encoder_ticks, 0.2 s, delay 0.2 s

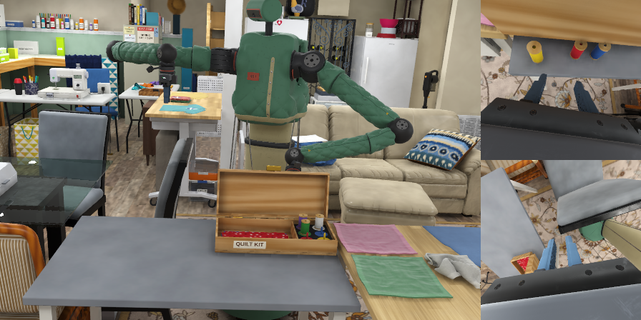R joints 98 73 -91 132 -84 93 -42, 556 -337 473, 0 0 -100, -98 -21 0, 20. L joints 35 60 -80 129 2 -75 90, 564 266 88, 64 11 -76, 15 -99 -2, 54. Torso joints 872. Base. Camera 2553 594 836, -92 -26 -28, -29 96 5
3162,2876,1011,3554,1088,3107,1567,20,2443,2730,1133,3513,2068,1194,3073,54,872,0,0,2048

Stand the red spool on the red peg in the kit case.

3163,2877,1012,3556,1089,3107,1567,20,2437,2622,1148,3442,2005,1093,3144,54,872,0,0,2048
